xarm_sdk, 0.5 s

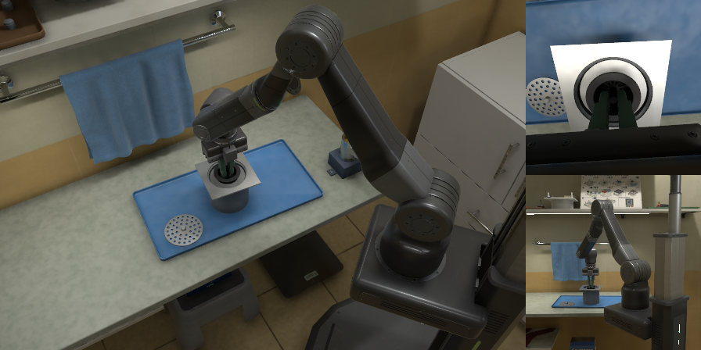R 575 -84 905, 0 0 -100, -67 -75 0, 11. Camera 139 747 1928, 25 -62 -75, -93 -36 -1
arm.set_servo_cartesian([574.7, -83.7, 905.2, 180.0, 0.3, -41.8])
arm.set_gripper_position(82)

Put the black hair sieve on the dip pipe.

arm.set_servo_cartesian([574.2, -83.8, 891.5, 179.7, -0.1, -41.8])
arm.set_gripper_position(198)
